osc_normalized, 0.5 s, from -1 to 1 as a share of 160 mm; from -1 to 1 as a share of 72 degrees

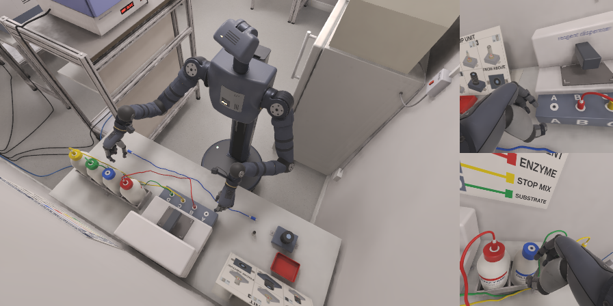R 602 -338 1048, 27 26 -93, 88 -47 13, 20, tips 15 22 125, 16 72 125, 6 43 74, -10 41 66, -22 39 60. L 537 158 917, 22 -31 -92, -90 -43 -7, 21, tips 15 -22 125, 15 -72 126, 6 -44 74, -10 -40 66, -21 -40 59. Base. Camera 829 333 2060, -45 -20 -87, -48 88 5

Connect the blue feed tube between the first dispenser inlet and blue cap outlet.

[-0.374, -0.382, -0.426, -0.350, 0.123, 0.111, 0.57, 0.000, 0.000, 0.000, 0.000, 0.000, 0.000, 0.000, 0.000, 0.000, 0.000, 0.000, 0.000, 0.000, 0.000, 0.000, -0.197, 0.592, -0.010, 0.358, 0.113, -0.091, 0.57, 0.000, 0.000, 0.000, 0.000, 0.000, 0.000, 0.000, 0.000, 0.000, 0.000, 0.000, 0.000, 0.000, 0.000, 0.000, 0.000, 0.000, 0.000]
